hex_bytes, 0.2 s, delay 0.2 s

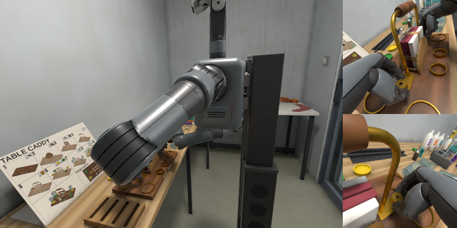R -108 497 928, -34 94 -3, -27 -7 96, 16, tips 17 31 123, 25 66 125, 6 60 124, -14 42 57. L -185 496 707, 28 94 21, 43 7 -90, 22, tips 21 -28 124, 25 -68 125, 6 -65 123, -13 -42 58. Base. Camera 545, -2 27 96, 100 6 0

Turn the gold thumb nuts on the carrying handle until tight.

800800800800800800FDD800800800800800800800800800800800800800800800800800800A867D88318018017EB8008007B880F7FE80383E800800800
